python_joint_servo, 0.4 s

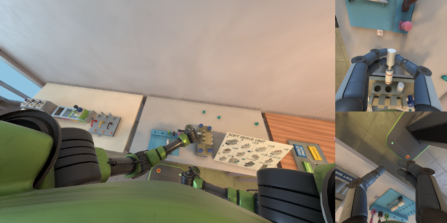R joints -81 -36 106 -32 -96 -50, 150 -151 75, 0 0 -100, -70 71 0, 26, tips 0 -22 145, 12 21 147, -12 21 146. L joints -50 6 81 -34 -63 -118, 415 -98 122, 0 -1 -100, 100 3 0, 11, tips 0 14 143, 12 -14 146, -12 -14 146. Torso joints 838. Base. Camera 98 11 1022, 50 8 -86, 16 -99 0
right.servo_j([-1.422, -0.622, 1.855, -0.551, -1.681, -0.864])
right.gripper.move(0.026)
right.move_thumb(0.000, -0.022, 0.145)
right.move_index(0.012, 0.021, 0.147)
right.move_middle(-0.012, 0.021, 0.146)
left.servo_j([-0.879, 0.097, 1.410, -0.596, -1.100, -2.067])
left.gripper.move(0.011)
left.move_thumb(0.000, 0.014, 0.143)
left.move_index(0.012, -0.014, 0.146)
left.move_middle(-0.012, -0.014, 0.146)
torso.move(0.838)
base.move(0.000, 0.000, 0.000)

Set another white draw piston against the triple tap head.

right.move_thumb(0.000, -0.023, 0.145)
right.move_index(0.012, 0.021, 0.146)
right.move_middle(-0.012, 0.022, 0.146)
left.servo_j([-0.888, 0.133, 1.385, -0.589, -1.105, -2.083])
left.gripper.move(0.000)
left.move_thumb(0.000, -0.013, 0.127)
left.move_index(0.012, 0.011, 0.133)
left.move_middle(-0.012, 0.011, 0.133)
